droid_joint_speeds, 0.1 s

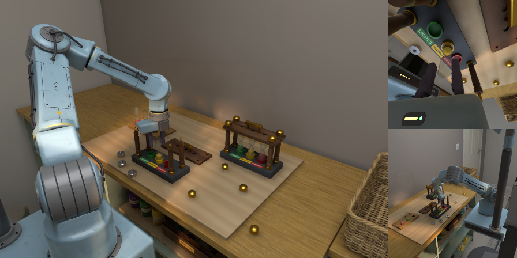R joints -70 54 -73 121 45 70 54, 458 155 120, 0 0 -100, 94 -35 0, 33. Torso joints 571. Base. Camera -135 -514 614, 67 59 -45, 65 -76 -1

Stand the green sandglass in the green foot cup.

[-0.01, -0.06, -0.05, -0.03, -0.11, 0.04, 0.03, 0.47, 0.001, 0.000, 0.000, 0.00]
